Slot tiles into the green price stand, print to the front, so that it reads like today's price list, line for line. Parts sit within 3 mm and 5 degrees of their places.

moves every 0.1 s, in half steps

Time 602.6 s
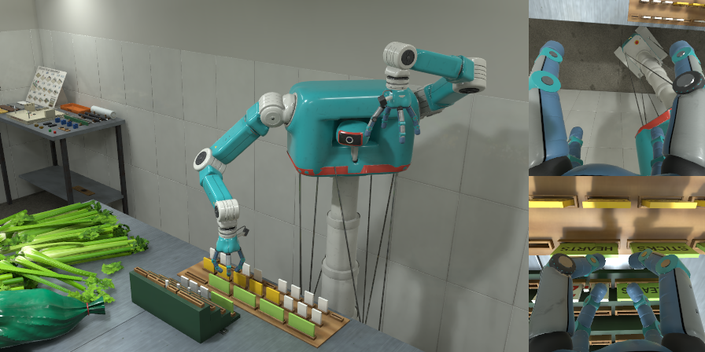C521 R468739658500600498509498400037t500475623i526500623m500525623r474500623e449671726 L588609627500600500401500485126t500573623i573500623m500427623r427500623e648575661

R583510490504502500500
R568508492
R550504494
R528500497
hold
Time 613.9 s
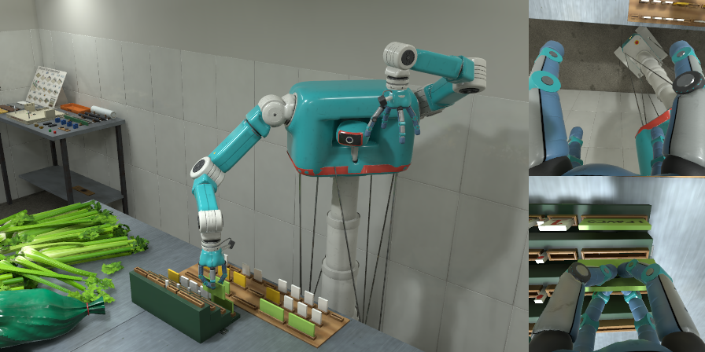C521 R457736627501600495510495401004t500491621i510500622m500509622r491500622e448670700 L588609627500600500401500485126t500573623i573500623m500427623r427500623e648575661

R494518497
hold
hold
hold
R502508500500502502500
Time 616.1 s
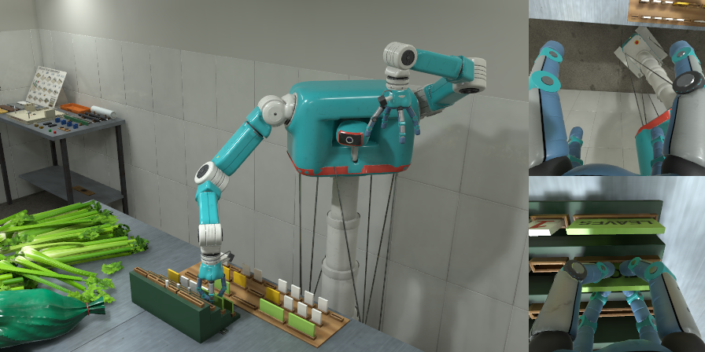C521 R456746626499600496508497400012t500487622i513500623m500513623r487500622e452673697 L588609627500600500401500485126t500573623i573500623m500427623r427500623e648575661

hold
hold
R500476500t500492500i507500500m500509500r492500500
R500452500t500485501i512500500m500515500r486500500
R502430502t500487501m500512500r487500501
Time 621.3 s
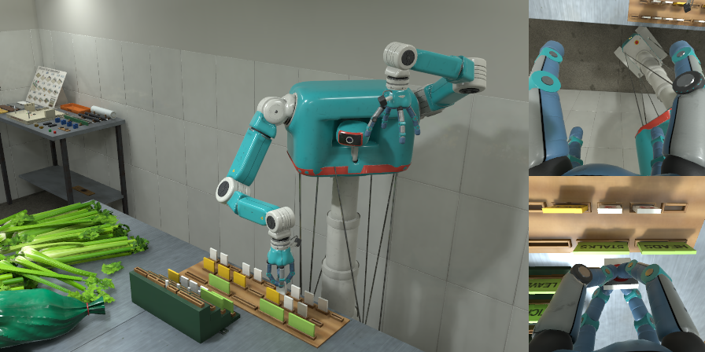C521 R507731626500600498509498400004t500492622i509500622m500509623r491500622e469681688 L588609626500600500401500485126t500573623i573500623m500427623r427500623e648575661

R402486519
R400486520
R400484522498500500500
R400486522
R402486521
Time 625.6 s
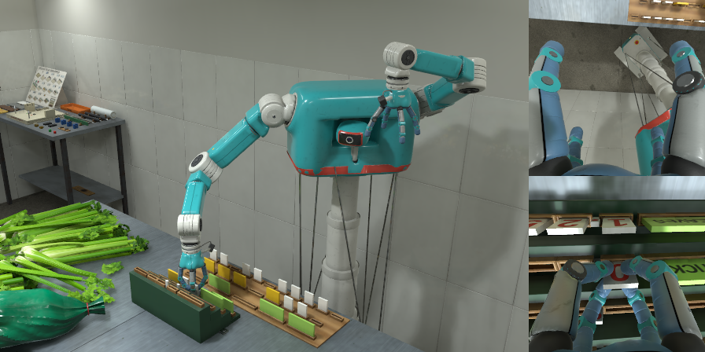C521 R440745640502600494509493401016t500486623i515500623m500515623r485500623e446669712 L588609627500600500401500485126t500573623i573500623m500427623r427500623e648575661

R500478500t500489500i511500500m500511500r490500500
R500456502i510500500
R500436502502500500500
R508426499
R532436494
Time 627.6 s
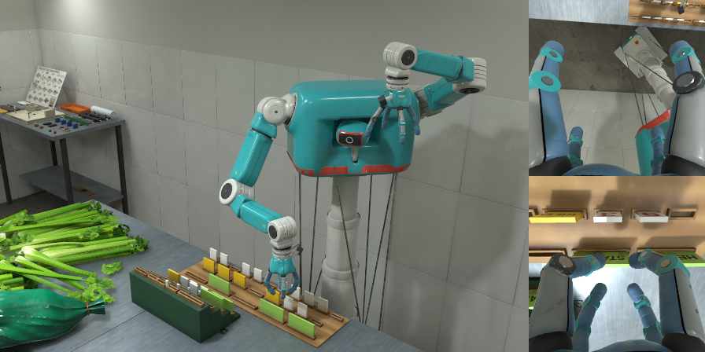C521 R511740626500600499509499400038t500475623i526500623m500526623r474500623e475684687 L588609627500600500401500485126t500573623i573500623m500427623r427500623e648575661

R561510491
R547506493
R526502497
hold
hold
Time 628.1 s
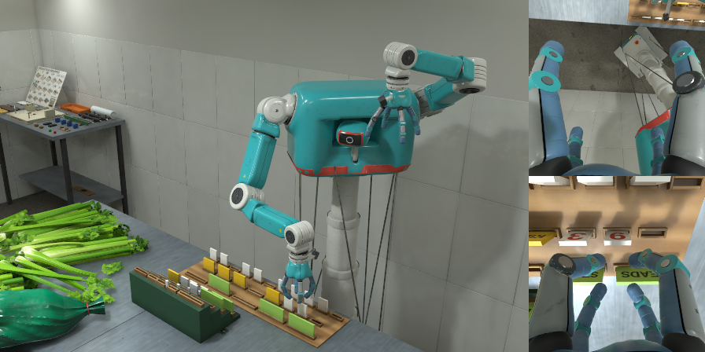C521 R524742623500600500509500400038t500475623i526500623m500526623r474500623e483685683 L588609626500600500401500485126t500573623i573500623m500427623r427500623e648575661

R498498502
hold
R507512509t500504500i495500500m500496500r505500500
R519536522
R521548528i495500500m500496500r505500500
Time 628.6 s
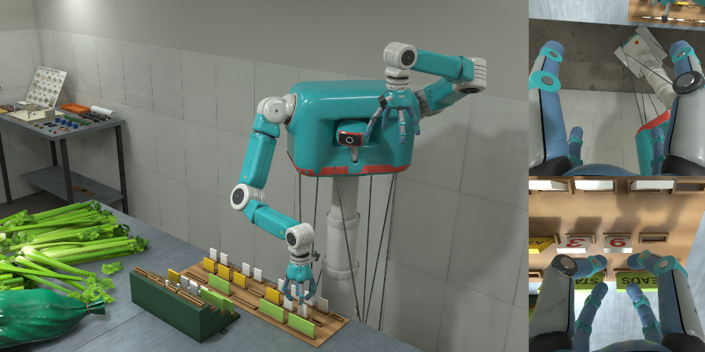C521 R525746625500600500508500400033t500478623i523500623m500524623r477500623e484686684 L588609626500600500401500485126t500573623i573500623m500427623r427500623e648575661

R514544520500498500500t500504500i495500500m500496500r505500500
R507536509i495500500m500496500r505500500
R502528504t500504500i495500500m500496500r505500500
R500518502t500504501i495500500m500496501r505500500
Rt500504501i495500500m500496501r505500500
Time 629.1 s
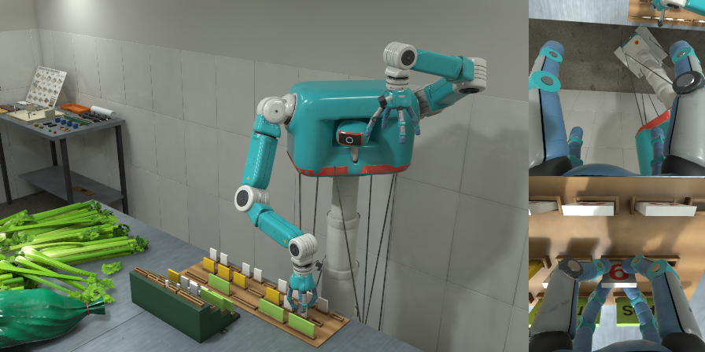C521 R528755628500600500510500400022t500483623i516500623m500518623r484500623e487687686 L588609626500600500401500485126t500573623i573500623m500427623r427500623e648575661

Rt500504500i495500500m500495500r506500500
Rt500506500i495500500m500494500r506500500
Rt500506500i494500500m500494500r506500500
R500498500t500502500i494500500m500494500r501500500
R500488500t500507496i490500495m500490495r511500494
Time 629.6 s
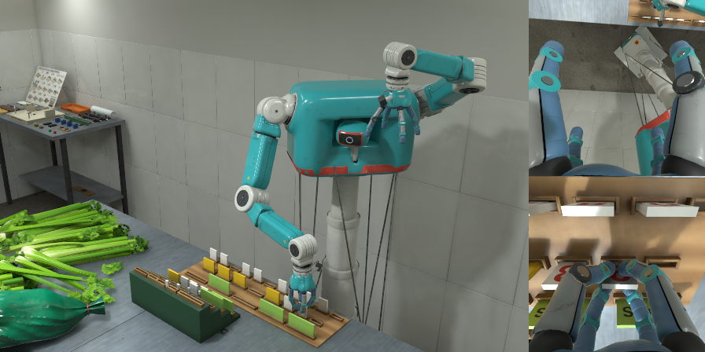C521 R528755628500600500509500400011t500488624i511500624m500513624r489500625e487687686 L588609627500600500401500485126t500573623i573500623m500427623r427500623e648575661

R500472502t500519487i474500480m500473480r528500479
R496452502t500528478i463500463m500462464r539500463
R492434503t500529475i461500458m500461459r540500457
R477422507498500500500t500527477i462500459m500462460r540500458
R453418511r539500459
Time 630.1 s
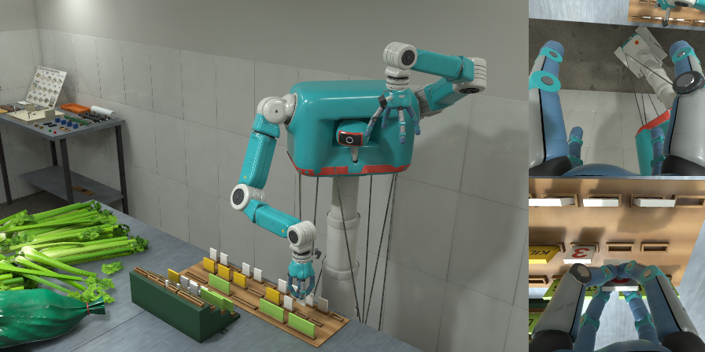C521 R525742628500600499509499400005t500492621i509500623m500510623r491500623e482686687 L588609626500600500401500485126t500573623i573500623m500427623r427500623e648575661

R427428516
R410446520498500500500
R398466522
R392480523
R392486523
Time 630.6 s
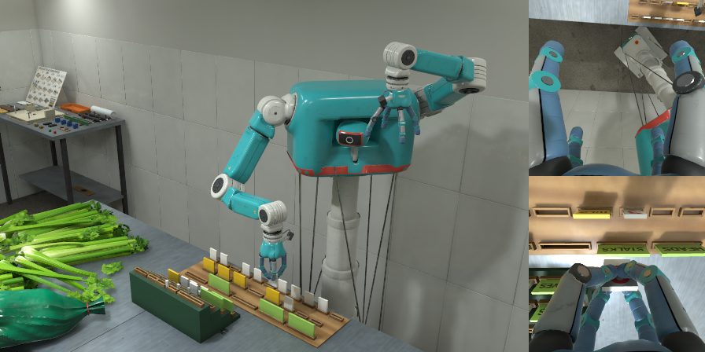C521 R501730633500600498509498400005t500492621i509500623m500510623r491500623e464681696 L588609627500600500401500485126t500573623i573500623m500427623r427500623e648575661

R392488523498500500500
R392488523
R392486523498500500500
R392486523498500500500
R390488523498500500500
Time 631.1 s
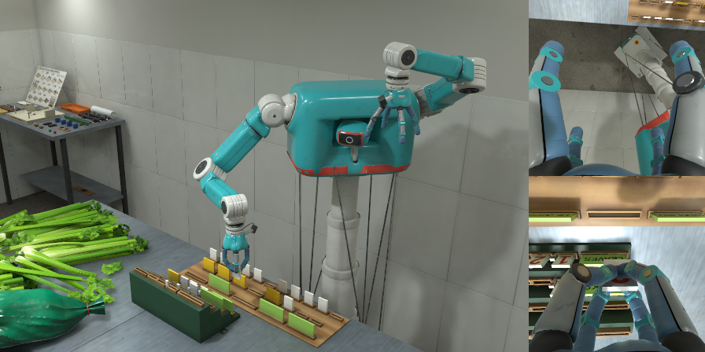C521 R472727639500600497509497400005t500492621i509500623m500510623r491500623e449672709 L588609627500600500401500485126t500573623i573500623m500427623r427500623e648575661

R390490523t500526479
R392488523498500500500
R392492523
R392500523498500500500
R402516521
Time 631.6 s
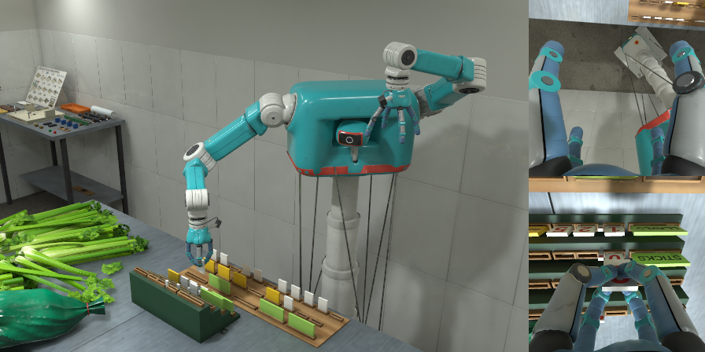C521 R443725645501600496509496401005t500492621i509500623m500510623r491500623e440661719 L588609627500600500401500485126t500573623i573500623m500427623r427500623e648575661

R421536517498500502500
R449546512
R477544507
R494530503
R500512502
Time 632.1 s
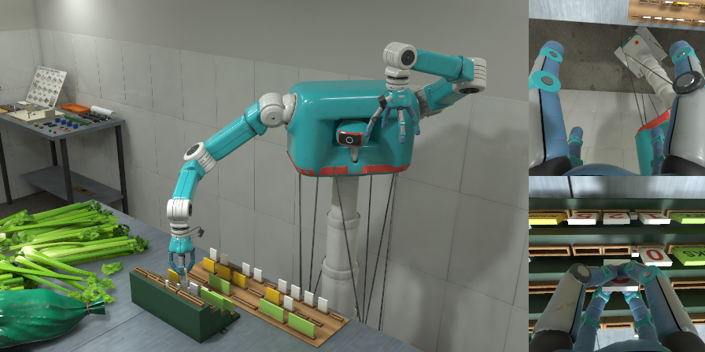C521 R431736648500600495509495401005t500492621i509500623m500510623r491500623e441662720 L588609627500600500401500485126t500573623i573500623m500427623r427500623e648575661

hold
Ri461500458m499461459
hold
R500508500500498498500
R500528500500496498500
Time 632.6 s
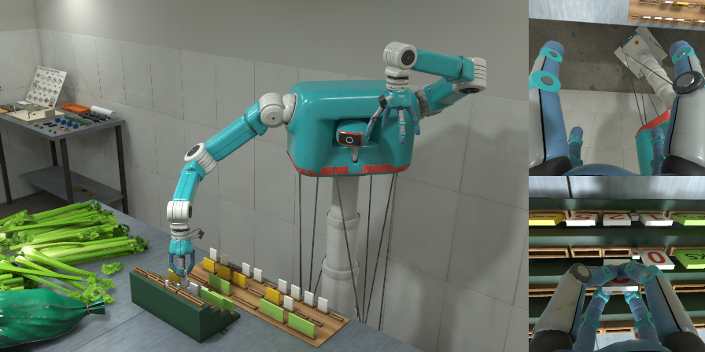C521 R431738648501600495510495401005t500492621i509500623m500510623r491500623e441663719 L588609627500600500401500485126t500573623i573500623m500427623r427500623e648575661

R502536500500496498500
R500526502
R500518500
R500518502
R500514502
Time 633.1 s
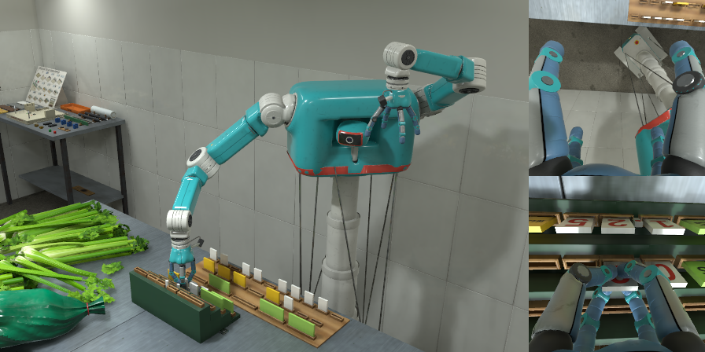C521 R431745648502600495512495401005t500492621i509500623m500510623r491500623e443666717 L588609627500600500401500485126t500573623i573500623m500427623r427500623e648575661

R500506502t500525480i461500457m499461459
hold
hold
Rt500514491i476500482m499476483r524500483
Rt500501500i499500500m500499500r501500500
Rt500499500i501500500m500501500r499500500
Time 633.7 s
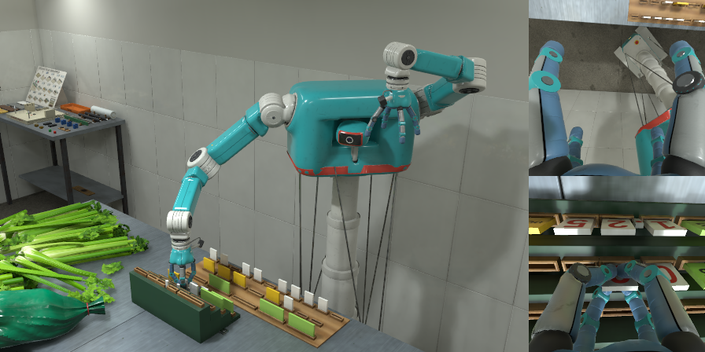C521 R431745648502600495512495401006t500491622i509500623m500511623r490500623e444666717 L588609627500600500401500485126t500573623i573500623m500427623r427500623e648575661

Rt500498500i503500500m500503500r498500500
Rt500497499i503500499m500503499r497500499
Rr498500499
Ri502500500
hold
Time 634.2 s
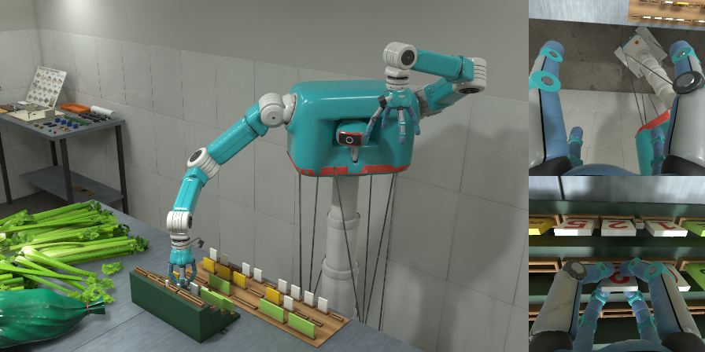C521 R431746648502600495512495401014t500487622i513500623m500515623r486500623e444666717 L588609627500600500401500485126t500573623i573500623m500427623r427500623e648575661

hold
hold
R500476500t500490501i510500500m500509500r490500500
R500454502t500487501i512500500m500511500r488500500
R500436504t500490501
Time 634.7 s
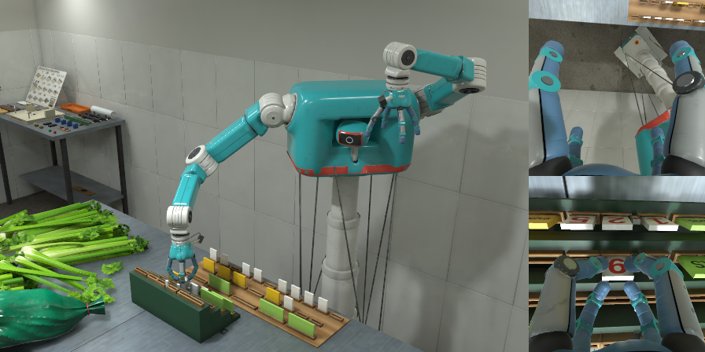C521 R431740648502600495512495401032t500477622i521500623m500522623r478500623e442665718 L588609627500600500401500485126t500573623i573500623m500427623r427500623e648575661

R503430508502500500500
R511438529
R524458554502500500500
R533486573502502500500
R536510582502502500500i501500500
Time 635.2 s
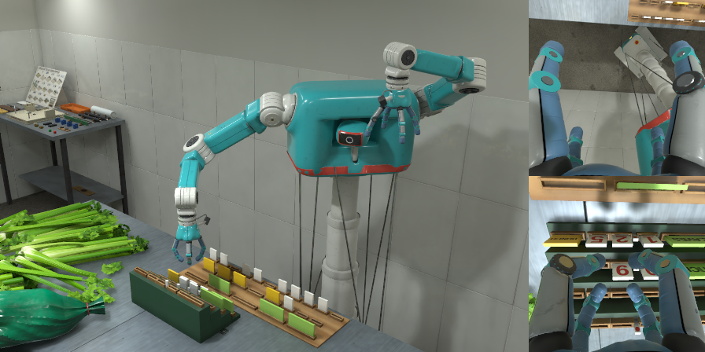C521 R437729660501600497511496401037t500475623i525500623m500526623r474500623e439658730 L588609627500600500401500485126t500573623i573500623m500427623r427500623e648575661

R538522586502502500500
R540524586502500502500
R540522586502500502500e527498573
R538522586502502500500
R536522586502502500500
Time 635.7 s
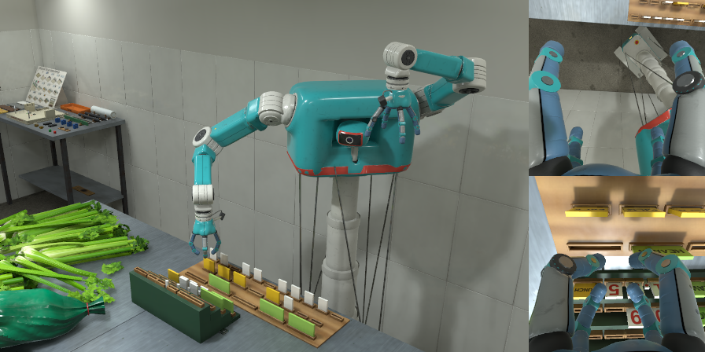C521 R447736683501600498509498400037t500475623i526500623m500526623r474500623e445657750 L588609627500600500401500485126t500573623i573500623m500427623r427500623e648575661

R538524586502502502500
R535522578
R532518569502502500500
R525514556
R519510542502500500500
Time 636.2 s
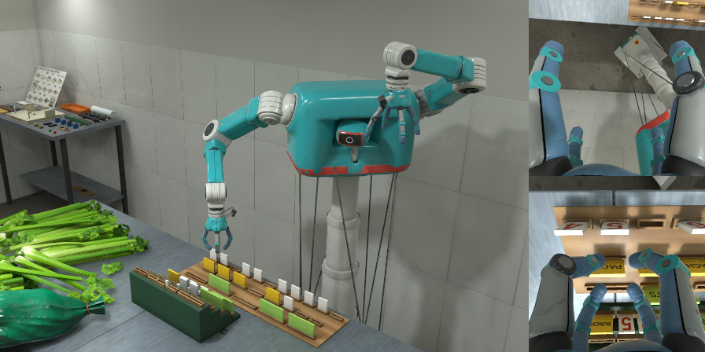C521 R456741702500600500508500400037t500475623i526500623m500526623r474500623e453653765 L588609627500600500401500485126t500573623i573500623m500427623r427500623e648575661

R511504523
hold
R500498502
hold
R500502504t500503500i496500500m500497500r503500500
R512524515t500504500m500496500r504500500
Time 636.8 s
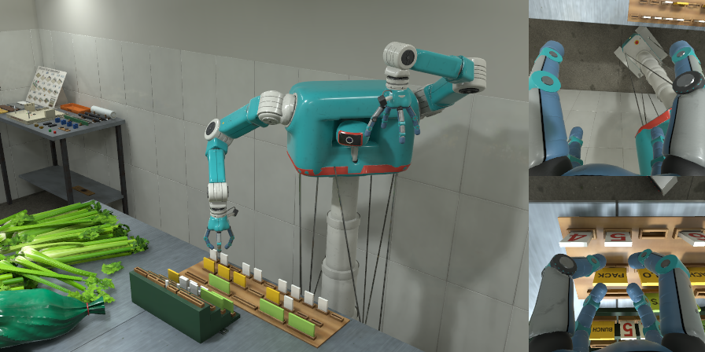C521 R457742704500600500509500400036t500475623i525500623m500525623r475500623e454653767 L588609627500600500401500485126t500573623i573500623m500427623r427500623e648575661

R521546526t500504500i496500500
R519548522t500504500i495500500m500496500r504500500
R510540513t500504500m500496500r504500500
R502532504500498500500t500504500i495500500m500496500r504500500
R500524502t500504500i495500500m500496500r504500500
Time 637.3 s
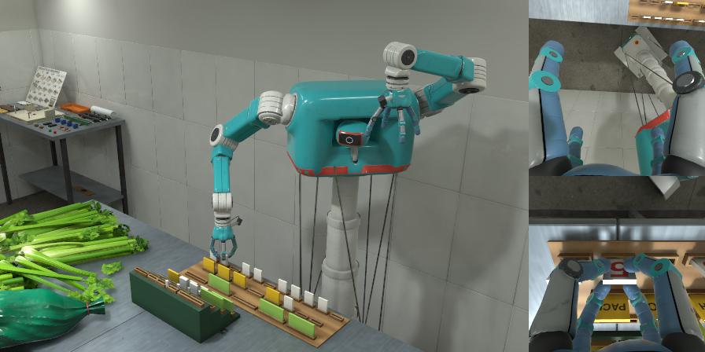C521 R460754708500600500510500400023t500483623i518500623m500519623r481500623e459658767 L588609627500600500401500485126t500573623i573500623m500427623r427500623e648575661

R500512500t500504500i495500500m500496500r504500500
Rt500504500i495500500m500496500r504500500
Rt500504500i495500500m500496500r504500500
Rt500504500i495500500m500495500r505500500
Rt500504500i495500500m500495500r505500500
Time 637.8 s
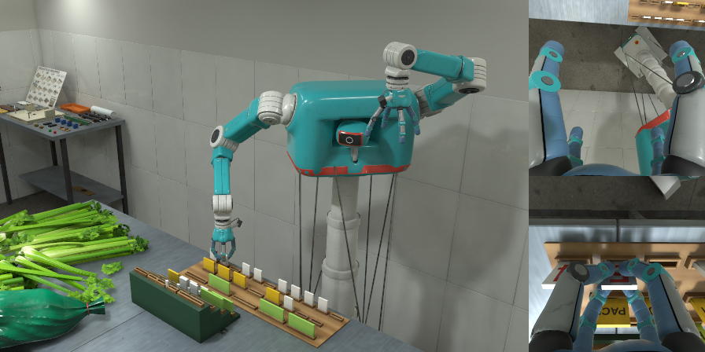C521 R460755708500600500510500400012t500488623i512500624m500514623r486500623e459659766 L588609627500600500401500485126t500573623i573500623m500427623r427500623e648575661

R500496502t500504500i494500500m500495500r505500500
R500482502t500506497i490500495m500491495r509500495
R498466500t500517488i474500480m500474481r526500481
R495448494498500500500t500527478i463500463m500463465r537500465
R490436485t500527476i462500460m500462462r537500463
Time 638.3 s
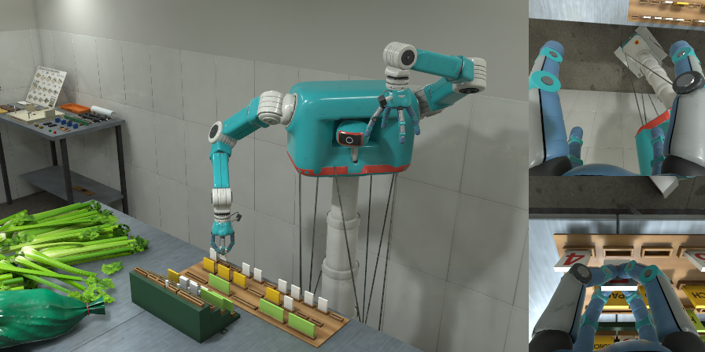C521 R460747707500600500509500400005t500492621i509500623m500511622r490500622e457655768 L588609627500600500401500485126t500573623i573500623m500427623r427500623e648575661

R476434465498500500500
R459442442498500498500t500526478e462488470
R447458426498500498500
R442472418498500500500
R442480416498500500500
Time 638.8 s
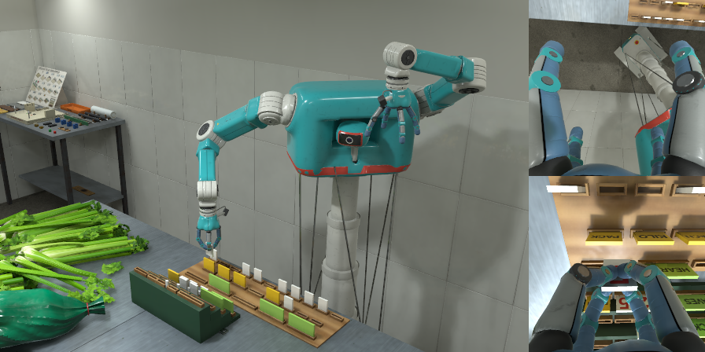C521 R447736690500600498509498400005t500492621i508500623m500511622r490500622e448653759 L588609627500600500401500485126t500573623i573500623m500427623r427500623e648575661

R442486416498500500500
R442488416496500498500
R440488418
R440488418
R442492418498500500500
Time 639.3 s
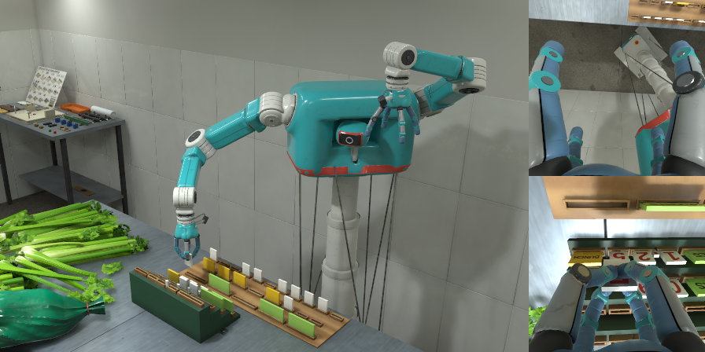C521 R431733667501600496509496401005t500492621i508500623m500511622r490500622e439655739 L588609627500600500401500485126t500573623i573500623m500427623r427500623e648575661

R449502425496500500500
R457512439
R472522463
R484524482
R495516494
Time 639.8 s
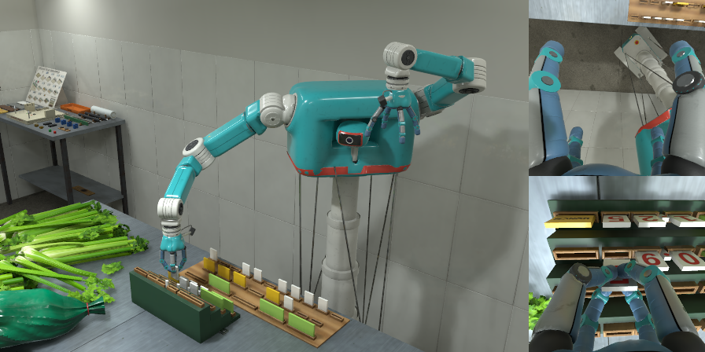C521 R423738655501600495509495401005t500492621i508500623m500511622r490500622e439660724 L588609627500600500401500485126t500573623i573500623m500427623r427500623e648575661

R500504498
hold
R500498502
R500500502t500525479i462500459
R500510502500498500500
R502520502502496500500
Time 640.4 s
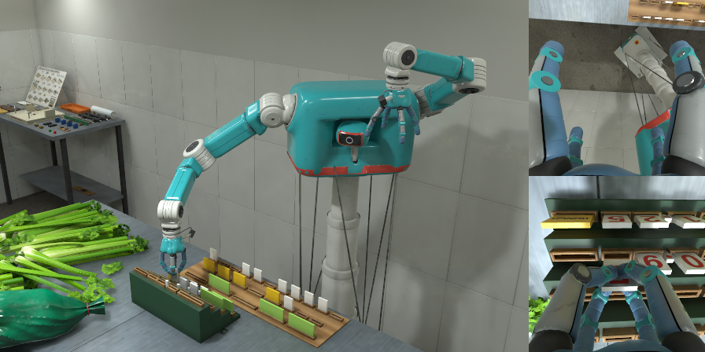C521 R423740655501600495510495401005t500492621i508500623m500511622r490500622e439660724 L588609627500600500401500485126t500573623i573500623m500427623r427500623e648575661

R500520500
R500516498
R500518502
R500518502
R500510502
